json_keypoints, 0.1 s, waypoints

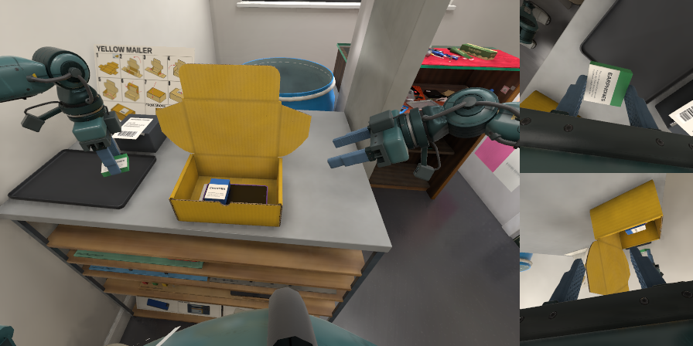R 507 -115 1006, 21 79 -58, -96 27 1, 64. L 488 389 955, 0 0 -100, 87 50 0, 53. Base. Head 6 43. Camera 112 8 1300, 73 7 -68, 10 -100 0
{"right": {"points": [481.2, -209.8, 1075.6, 547.4, -126.5, 1005.9, 466.4, -103.8, 1006.8]}, "left": {"points": [487.7, 388.6, 1074.5, 519.3, 407.0, 954.5, 456.1, 370.5, 954.5]}, "base": [0.0, 0.0, 0.000], "head": [0.100, 0.749]}

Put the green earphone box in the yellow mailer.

{"right": {"points": [482.4, -210.2, 1075.9, 548.4, -126.8, 1006.2, 467.1, -104.9, 1006.3]}, "left": {"points": [447.0, 304.5, 1094.5, 475.3, 315.7, 974.2, 416.5, 292.7, 974.8]}, "base": [0.1, 0.1, 0.001], "head": [0.116, 0.758]}
